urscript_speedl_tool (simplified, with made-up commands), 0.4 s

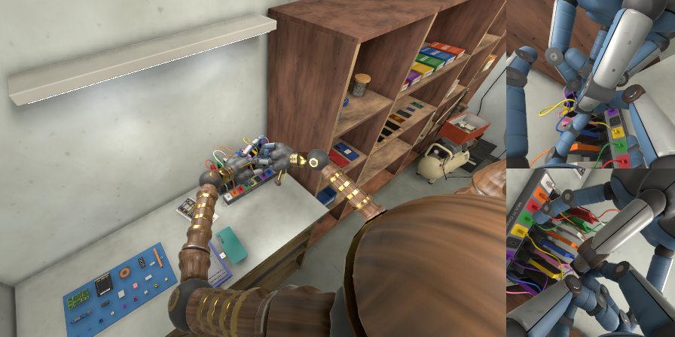R -1 750 748, -80 39 46, -12 -85 52, 0, tips 0 33 116, 10 0 176, 0 -8 151, -10 0 176. L -7 772 746, 59 38 71, 78 -5 -63, 5, tips 0 12 162, 116 0 176, 0 -13 162, -115 0 177. Base. Camera 1020, -2 74 67, 100 3 0

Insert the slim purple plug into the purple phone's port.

right: speedl(in_tool([0.000, 0.000, 0.000, 0.00, 0.00, 0.00]), a=5)
right: rq_move(255)
right: set_thumb([0.000, 0.000, 0.000])
right: set_index([0.000, 0.000, 0.000])
right: set_middle([0.000, 0.000, 0.000])
right: set_ring([0.000, 0.000, 0.000])
left: speedl(in_tool([0.000, 0.000, 0.000, 0.00, 0.00, 0.00]), a=5)
left: rq_move(243)
left: set_thumb([0.000, 0.034, 0.024])
left: set_index([0.000, 0.000, 0.000])
left: set_middle([0.000, -0.051, 0.038])
left: set_ring([0.000, 0.000, 0.000])
set_base([0.000, 0.000, 0.000])
